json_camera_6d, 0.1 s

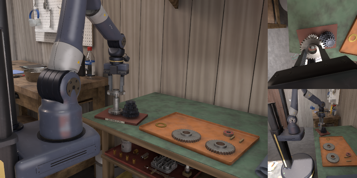R -84 -2 1174, -3 97 24, 97 9 -25, 44. Base. Camera 422, 2 -97 -24
{"arm": {"position": [-0.084, -0.002, 1.174], "rotation": [0.259, -0.222, 0.940, 0.965, 0.086, -0.246], "gripper": 0.044}, "base": [0.000, 0.000, 0.000]}

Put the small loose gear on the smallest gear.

{"arm": {"position": [-0.084, 0.005, 1.175], "rotation": [0.259, -0.222, 0.940, 0.966, 0.084, -0.246], "gripper": 0.033}, "base": [0.000, 0.000, 0.001]}
